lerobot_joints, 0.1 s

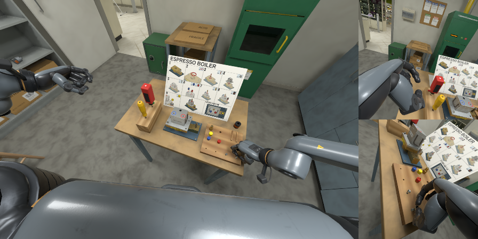R joints 1 109 -41 134 -135 14 -141, 323 -259 862, 0 0 -100, 85 52 0, 0, tips 17 34 108, 25 54 108, 6 45 63, -13 42 57. L joints 90 134 -117 116 -15 38 154, 446 374 1132, 11 -76 -64, -99 -14 0, 7, tips 17 -30 107, 25 -63 109, 6 -44 75, -13 -40 67. Torso joints 693. Base. Head 5 56. Camera 121 6 1436, 56 5 -83, 9 -100 0
{"right_j1.pos": 0.6, "right_j2.pos": 108.7, "right_j3.pos": -40.8, "right_j4.pos": 134.5, "right_j5.pos": -135.2, "right_j6.pos": 14.4, "right_j7.pos": -141.5, "right_grip.pos": 0, "right_thumb_x.pos": 16.9, "right_thumb_y.pos": 33.5, "right_thumb_z.pos": 107.6, "right_index_x.pos": 24.6, "right_index_y.pos": 53.9, "right_index_z.pos": 108.3, "right_middle_x.pos": 5.6, "right_middle_y.pos": 44.9, "right_middle_z.pos": 63.3, "right_ring_x.pos": -13.5, "right_ring_y.pos": 41.9, "right_ring_z.pos": 56.8, "left_j1.pos": 89.8, "left_j2.pos": 133.6, "left_j3.pos": -116.5, "left_j4.pos": 116.3, "left_j5.pos": -14.6, "left_j6.pos": 38.2, "left_j7.pos": 153.9, "left_grip.pos": 8, "left_thumb_x.pos": 17.4, "left_thumb_y.pos": -29.7, "left_thumb_z.pos": 107.3, "left_index_x.pos": 25.4, "left_index_y.pos": -63.2, "left_index_z.pos": 109.4, "left_middle_x.pos": 5.6, "left_middle_y.pos": -43.6, "left_middle_z.pos": 75.0, "left_ring_x.pos": -13.1, "left_ring_y.pos": -40.5, "left_ring_z.pos": 66.7, "t1.pos": 693.4, "forward.pos": 0.0, "left.pos": 0.0, "turn_left.pos": 0.0, "pan.pos": 5.3, "tilt.pos": 56.0}

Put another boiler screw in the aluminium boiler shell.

{"right_j1.pos": 0.2, "right_j2.pos": 118.4, "right_j3.pos": -36.8, "right_j4.pos": 138.1, "right_j5.pos": -128.4, "right_j6.pos": 10.6, "right_j7.pos": -140.5, "right_grip.pos": 0, "right_thumb_x.pos": 18.0, "right_thumb_y.pos": 39.9, "right_thumb_z.pos": 104.4, "right_index_x.pos": 24.5, "right_index_y.pos": 49.1, "right_index_z.pos": 105.6, "right_middle_x.pos": 5.6, "right_middle_y.pos": 45.0, "right_middle_z.pos": 63.3, "right_ring_x.pos": -13.3, "right_ring_y.pos": 41.2, "right_ring_z.pos": 57.6, "left_j1.pos": 89.8, "left_j2.pos": 133.7, "left_j3.pos": -116.4, "left_j4.pos": 116.3, "left_j5.pos": -14.6, "left_j6.pos": 38.4, "left_j7.pos": 153.9, "left_grip.pos": 8, "left_thumb_x.pos": 17.7, "left_thumb_y.pos": -30.1, "left_thumb_z.pos": 107.2, "left_index_x.pos": 25.6, "left_index_y.pos": -63.2, "left_index_z.pos": 109.4, "left_middle_x.pos": 5.6, "left_middle_y.pos": -43.6, "left_middle_z.pos": 75.1, "left_ring_x.pos": -13.2, "left_ring_y.pos": -40.4, "left_ring_z.pos": 66.8, "t1.pos": 692.7, "forward.pos": 0.0, "left.pos": 0.0, "turn_left.pos": 0.0, "pan.pos": 5.3, "tilt.pos": 56.0}
